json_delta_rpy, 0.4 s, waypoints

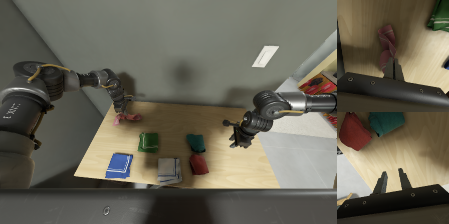R 363 -340 932, 0 0 -100, 97 -26 0, 31. L 598 293 882, 0 0 -100, -100 9 0, 2. Base. Head 0 52. Camera 125 0 1504, 61 0 -79, 0 -100 0

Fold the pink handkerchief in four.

{"right": {"position": {"x": 0.1, "y": -0.1, "z": -0.2}}, "left": {"position": {"x": 22.1, "y": -26.2, "z": -65.7}, "rotation": {"roll": -0.1, "pitch": 0.3, "yaw": 0.0}, "grip": 0.17}}
